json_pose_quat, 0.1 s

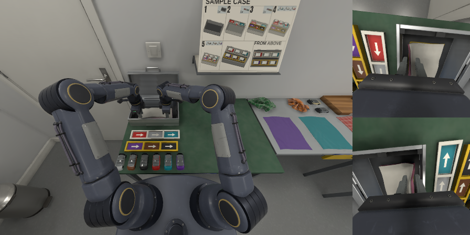R 559 62 82, 4 0 -100, -100 -1 -4, 21. L 558 243 83, 5 0 -100, 100 0 5, 21. Base. Head 0 52. Camera 49 1 705, 61 0 -79, 0 -100 0
{"right": {"position": [0.559, 0.062, 0.082], "rotation": [0.013, -0.710, 0.704, -0.014], "gripper": 0.021}, "left": {"position": [0.558, 0.243, 0.083], "rotation": [0.015, 0.705, 0.708, 0.018], "gripper": 0.021}, "base": [0.000, 0.000, 0.000], "head": [0.001, 0.909]}

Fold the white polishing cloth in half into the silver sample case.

{"right": {"position": [0.558, 0.062, 0.105], "rotation": [0.021, -0.710, 0.704, -0.019], "gripper": 0.023}, "left": {"position": [0.558, 0.243, 0.106], "rotation": [0.021, 0.705, 0.708, 0.024], "gripper": 0.023}}
